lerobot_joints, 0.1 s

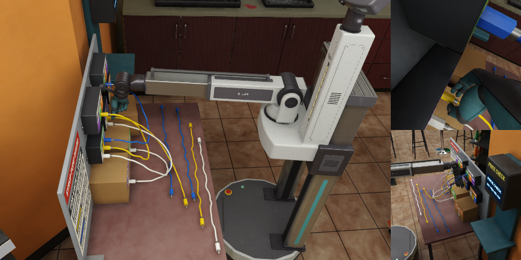R joints -1 89 250 -13 -76 94, 848 -9 980, 22 41 -88, 9 -91 -40, 23, tips 15 28 122, 24 67 123, 6 67 123, -9 32 78, -18 32 71. Torso joints 707. Base. Camera 472 1305 2095, -2 -75 -66, -100 -3 6
{"j1.pos": -0.7, "j2.pos": 89.4, "j3.pos": 250.2, "j4.pos": -13.0, "j5.pos": -76.4, "j6.pos": 94.2, "grip.pos": 25, "thumb_x.pos": 15.0, "thumb_y.pos": 28.4, "thumb_z.pos": 121.7, "index_x.pos": 23.7, "index_y.pos": 66.6, "index_z.pos": 123.0, "middle_x.pos": 6.3, "middle_y.pos": 67.1, "middle_z.pos": 122.6, "ring_x.pos": -8.6, "ring_y.pos": 31.7, "ring_z.pos": 78.3, "little_x.pos": -18.5, "little_y.pos": 32.1, "little_z.pos": 70.6, "t1.pos": 706.6, "forward.pos": 0.0, "left.pos": 0.0, "turn_left.pos": 0.0}

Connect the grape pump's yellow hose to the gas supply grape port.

{"j1.pos": -0.7, "j2.pos": 89.7, "j3.pos": 248.0, "j4.pos": -12.8, "j5.pos": -76.5, "j6.pos": 94.2, "grip.pos": 25, "thumb_x.pos": 14.9, "thumb_y.pos": 28.7, "thumb_z.pos": 121.7, "index_x.pos": 23.7, "index_y.pos": 66.2, "index_z.pos": 122.8, "middle_x.pos": 6.3, "middle_y.pos": 67.0, "middle_z.pos": 122.6, "ring_x.pos": -8.6, "ring_y.pos": 31.6, "ring_z.pos": 78.0, "little_x.pos": -18.2, "little_y.pos": 32.1, "little_z.pos": 71.1, "t1.pos": 706.6, "forward.pos": 0.1, "left.pos": 0.0, "turn_left.pos": 0.0}
